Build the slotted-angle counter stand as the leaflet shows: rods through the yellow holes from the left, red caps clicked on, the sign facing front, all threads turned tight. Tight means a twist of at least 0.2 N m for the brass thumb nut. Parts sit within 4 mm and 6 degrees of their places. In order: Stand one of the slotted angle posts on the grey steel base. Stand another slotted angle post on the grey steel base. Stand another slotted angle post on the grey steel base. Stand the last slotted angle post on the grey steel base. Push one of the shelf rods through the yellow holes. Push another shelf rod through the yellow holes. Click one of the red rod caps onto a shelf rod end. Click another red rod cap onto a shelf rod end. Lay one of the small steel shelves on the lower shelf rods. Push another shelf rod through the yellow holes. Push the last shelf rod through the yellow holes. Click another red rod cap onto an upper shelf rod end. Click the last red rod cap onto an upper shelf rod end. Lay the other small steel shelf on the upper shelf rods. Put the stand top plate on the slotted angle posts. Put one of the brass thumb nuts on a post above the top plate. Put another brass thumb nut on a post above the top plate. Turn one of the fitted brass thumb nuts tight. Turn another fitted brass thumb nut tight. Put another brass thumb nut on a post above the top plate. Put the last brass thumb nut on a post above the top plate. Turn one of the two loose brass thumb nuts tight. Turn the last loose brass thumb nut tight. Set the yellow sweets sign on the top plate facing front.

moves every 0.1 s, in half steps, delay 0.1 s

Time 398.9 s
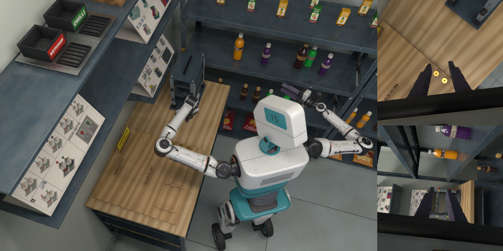C557 R649869562429508570504600492031e736863450 L493891506481597514583508556044e471829429

L495540470501464492500
L495546470499464492500
L497548468499464490500
L497552468499464492500
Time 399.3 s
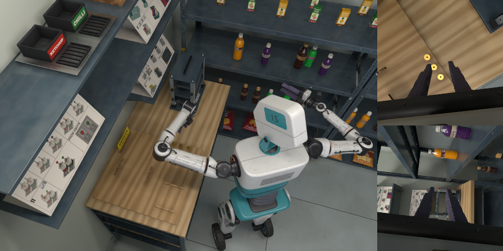C557 R649869562429508570504600492031e736863450 L492901499484598510564503577044e469833425

L497554470499464492500
L497554470499464492500
L497552472499466492500
L498540478497474494500
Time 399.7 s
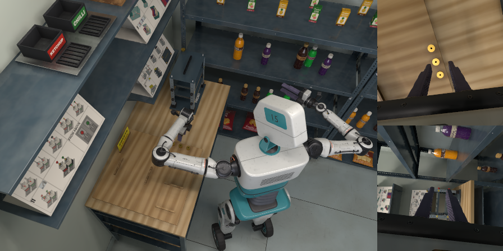C557 R649869562429508570504600492031e736863450 L491913493488599505540500592044e467838421

L499526486498484496500
L497512492500492498500
hold
hold
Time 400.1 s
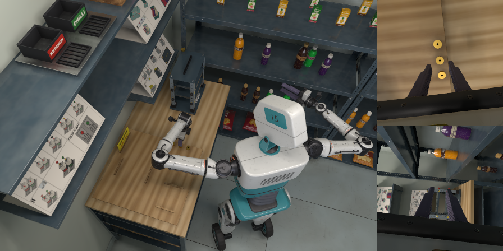C557 R649869562429508570504600492031e736863450 L490918490491600503529500596044e467839419

hold
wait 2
L502500502
hold
L500500502
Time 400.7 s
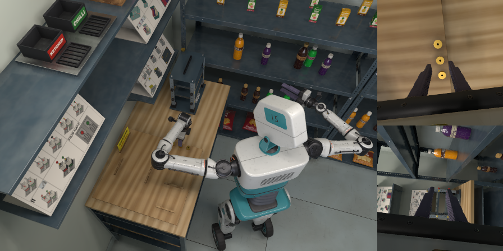C557 R649869562429508570504600492031e736863450 L491918490490599503530500595044e467839420

hold
hold
L496526500e500498502
L494550501
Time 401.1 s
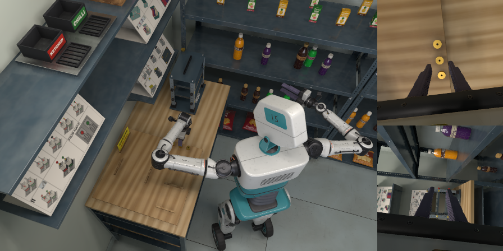C557 R649869562429508570504600492031e736863450 L490920490491600503530500595044e467839420

L494552503
L494544501
L496536500
L496530500
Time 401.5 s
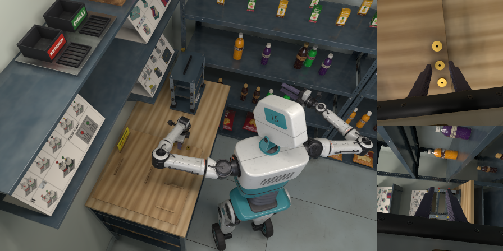C557 R649869562429508570504600492031e736863450 L489930491491600503530500595044e467841422

L498518500
L500506500
hold
L500500500500498500460
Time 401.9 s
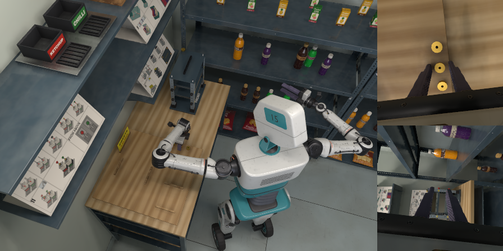C557 R649869562429508570504600492031e736863450 L489932491491600503530500595044e467842423

L500500500500498500460
L500500500500500500460
hold
L500500500500500500474
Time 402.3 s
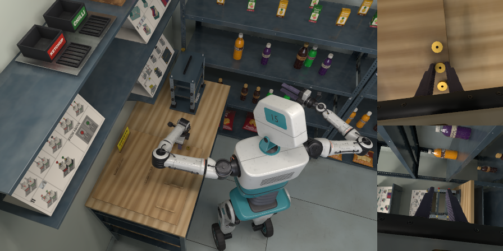C557 R649869562429508570504600492031e736863450 L489932491490600503529500596026e467842423

hold
L500500500
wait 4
R479480506501494508500 L504480502500502500500
R459460510502490518500 L508460501500504500500
R453452513502490520500 L510454501500504500500
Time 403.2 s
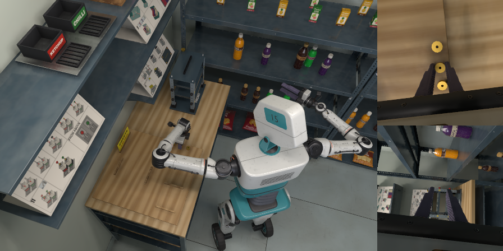C557 R646866563427505568500600493031e735864454 L489929491490599503530500595026e467841422

R451452511502488518500 L523456504500508500500
R451450513502488518500 L539462506500516500500
R453450513502490518500 L549464509500520500500
R449446513504490518500 L555462508498520500500e509478531
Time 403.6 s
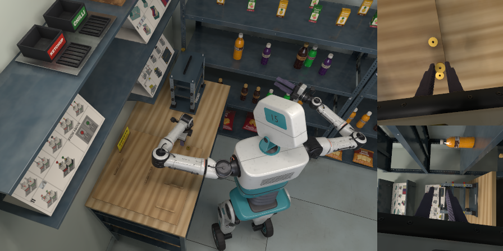C557 R635855566422493562486599494031e731868464 L496920492490599504539500592026e468839424

R441436514506490519500 L563456509500524500500e512470533
R438430519506488519500 L568452511500526500500
R434422523506486521500 L574450512500528498500
R430418527505484524500 L580446514500530498500
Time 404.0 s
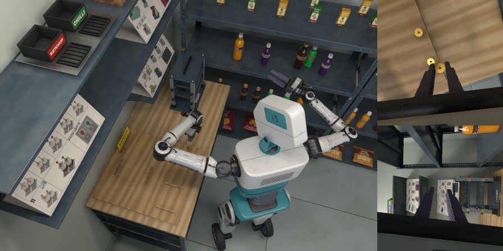C557 R622841570419479554472596496031e722874479 L510910494491599506555500583026e471832432

R428416526500480522500 L582444513500532500500
R428418524500480516500 L582444512500532500500
R428422524500488504500e441466571 L580446512500530498500e535460547
R428430520501496492500e460432561 L580446512500530498500
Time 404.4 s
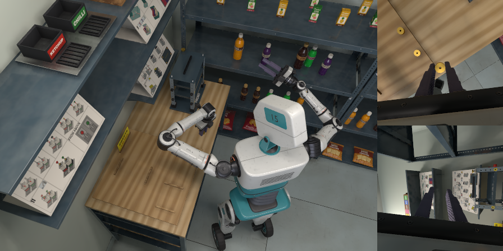C557 R606823575415467542461592492031e707872497 L528898496492599508574500567026e478824443

R436450507500500480500e490400539 L573448510500528498500
R445468496497504472500e504386522 L570452511500526498500
R452482485493504469500 L572450513500528498500
R453492473490502465500e502380500 L578446512500530500500
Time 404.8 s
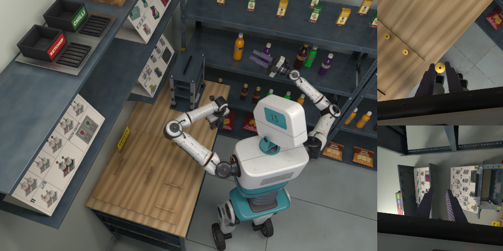C557 R591813576411482542476597491031e706848503 L545886499495599509587500550026e487817453

R454498463492500463500e493390495 L582446512500532500500
R451500453494500462500 L580446512500530500500
R458502446498502462500 L564456511502524498500
R468508441500504462500 L543470508502518498500
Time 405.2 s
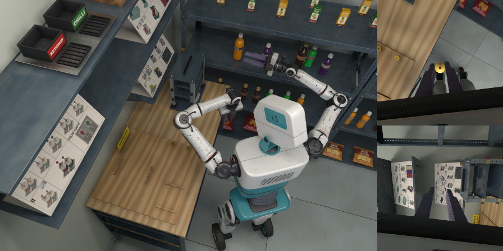C557 R581812567410509542503599486031e703825501 L562874501496599510596501528026e499810461

R482512442500506462500 L524484503
R496512444500510462500 L508496501500502500500
R511508451498512464500 L500500500
R523500455494514466500
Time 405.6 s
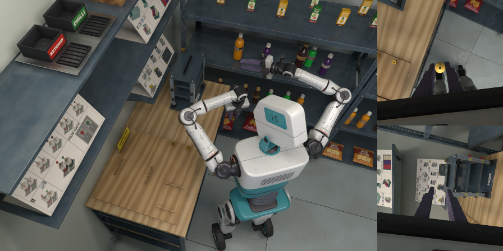C557 R578815554419534548531594486031e700811496 L567871502498599510597500523026e501809462

R530494457488514467500
R536488456486512467500
R533490450485504467500
R526496445483496468500
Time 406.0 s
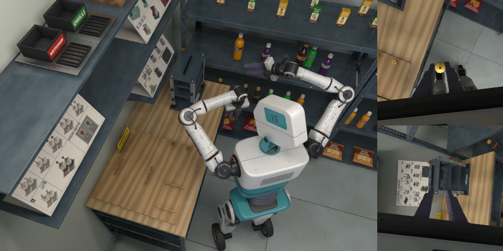C557 R585813545435556551551582475031e696801491 L567871502498599510597500523026e501809462

R520504444481488468500
R514510444481484470500e469474495
R514510446483482472500e467476495
R516506446483482470500
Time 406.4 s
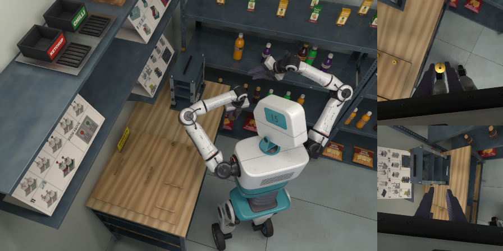C557 R589814532447576536571564470031e690795490 L567871502497599510597500523026e501809462

R521502448483484470500
R525500449485486469500
R529496449486488467500e460468482
R533490448488488465500e457466476
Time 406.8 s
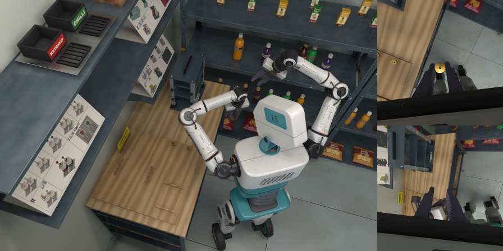C557 R595814520463591520587541473031e681789488 L567871502497599510597500523026e501809462

R537484450490490465500
R541480451490492465500
R541476453494496466500
R540474458497498470500e468462447
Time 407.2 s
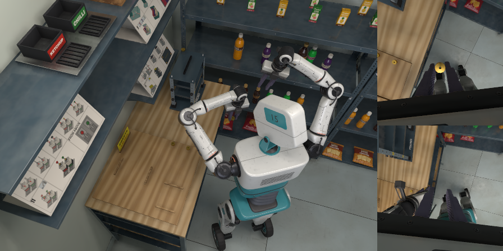C557 R603810509487599511596515477031e672783483 L567871502497599510597500523026e501809462

R536474462497498474500e472446410
R524482475498500484500e481462430
R507492493e493486473
R500500504500500500500e500498496
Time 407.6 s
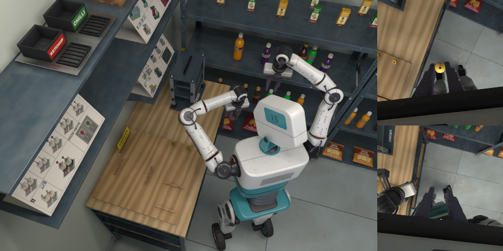C557 R609806502503599510598500478031e668776470 L567871502498599510597500523026e501809462

hold
hold
hold
hold
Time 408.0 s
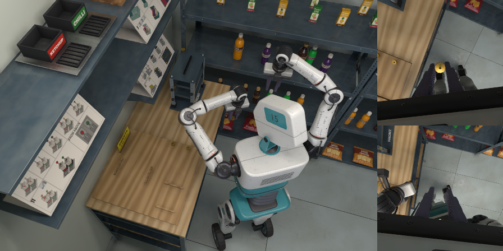C557 R609806502502599510598500478031e668776470 L567871502498599510597500523026e501809462

L500500500
hold
hold
B501500496
B501500484
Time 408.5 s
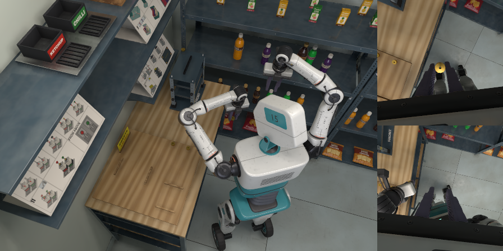C557 R609806502502599510598500478031e668776470 L567871502498599510597500523026e501809463

B500500468
R504500500 B499500452
L504498500 B500500442
R504500500 B500500438
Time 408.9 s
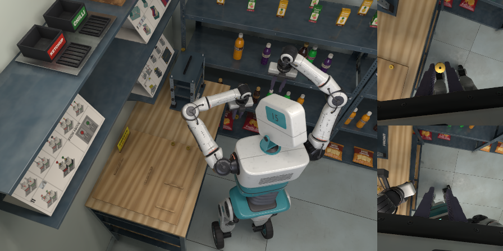C557 R620806501504599510594500467031e675776461 L577871506499599510599500511026e509809476

B500500440
B500500449
B500500463
B500500480
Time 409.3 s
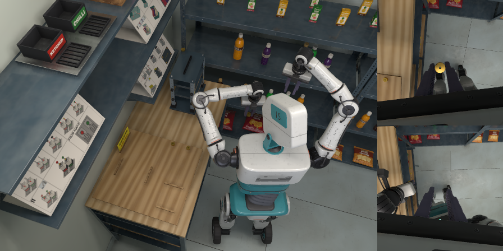C557 R635806498505599509587500451031e682776449 L594871509500599510600500494026e521809491

R496500500 B503500494
L496500500 B510500500
B520500501
B531500500
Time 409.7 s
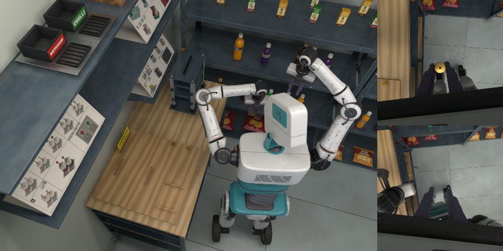C557 R636805499505599509586500449031e683776453 L596871512501599511600500492026e521809496

B540500500
B548500500
L500502500 B555500499
B560500499
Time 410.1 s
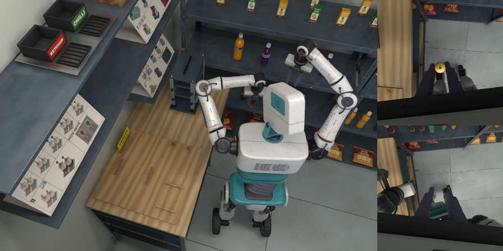C557 R638806519505599509586500449031e684776473 L597871531501599511600500492026e522809517

B563500500
B565500500
B565500499
B563500499
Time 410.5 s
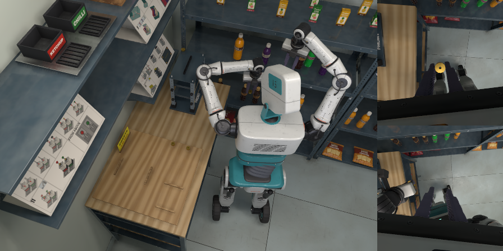C557 R639806547505599509586500449031e685776502 L599871560501599510600500492026e524809546

R500500500 B559500500
B554500500
B547500500
B539500500
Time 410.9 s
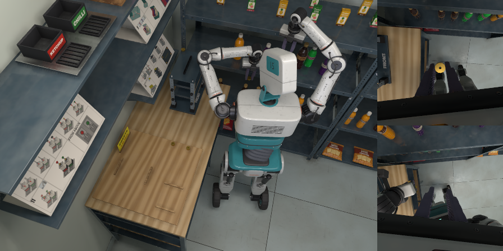C557 R641806574505599509586500449031e687776527 L600871586501599510600500492026e525809570

B531500499
B521500499
B510500500
B502500503
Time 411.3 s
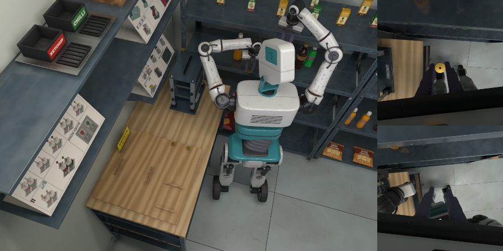C557 R642806586505600508586500449031e687776537 L601871598501599510600500492026e526809581

B499500508
B499500515
B500500523
R498500502 L498500502 B501500531
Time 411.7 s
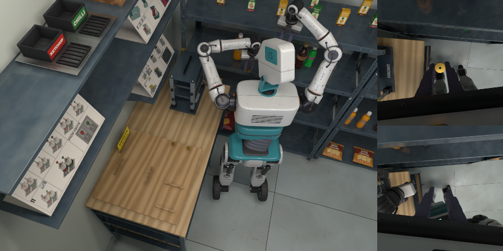C557 R639806586505599509588500452031e685776540 L598871597500599511600500495026e523809576

R498500500 B501500539
B501500545
B500500551
B500500557
